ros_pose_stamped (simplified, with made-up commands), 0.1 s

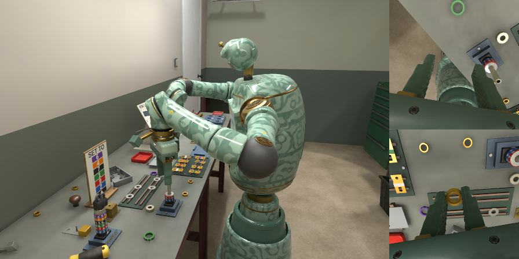R 386 144 181, 1 0 -100, 3 100 1, 20. L 391 400 198, -1 -1 -100, 48 -88 1, 50. Base. Camera 272 1071 558, 4 -95 -30, -100 -4 0
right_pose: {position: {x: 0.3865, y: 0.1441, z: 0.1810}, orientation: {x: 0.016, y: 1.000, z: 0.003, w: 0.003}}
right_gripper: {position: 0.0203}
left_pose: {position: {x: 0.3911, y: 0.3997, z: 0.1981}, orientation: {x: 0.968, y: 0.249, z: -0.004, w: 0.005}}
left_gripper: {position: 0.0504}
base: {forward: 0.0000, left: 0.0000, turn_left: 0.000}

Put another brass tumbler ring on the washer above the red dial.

right_pose: {position: {x: 0.3862, y: 0.1435, z: 0.1813}, orientation: {x: 0.016, y: 1.000, z: 0.003, w: 0.003}}
right_gripper: {position: 0.0000}
left_pose: {position: {x: 0.3908, y: 0.3991, z: 0.1985}, orientation: {x: 0.969, y: 0.249, z: -0.004, w: 0.004}}
base: {forward: 0.0044, left: 0.0401, turn_left: 0.021}
